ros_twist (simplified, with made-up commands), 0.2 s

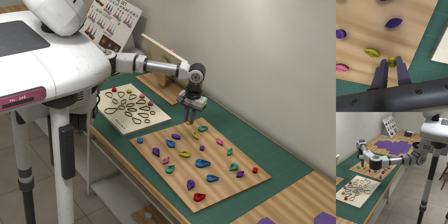R 762 -11 872, 0 0 -100, -39 92 0, 18. Base. Camera -296 -977 1843, 58 60 -55, 77 -63 11

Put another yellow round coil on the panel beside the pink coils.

twist: {linear: {x: -0.066, y: 0.245, z: 0.000}, angular: {x: -0.01, y: -0.01, z: 0.06}}
gripper: {position: 0.014}
cmd_vel: {linear: {x: 0.000, y: 0.000}, angular: {z: 0.00}}
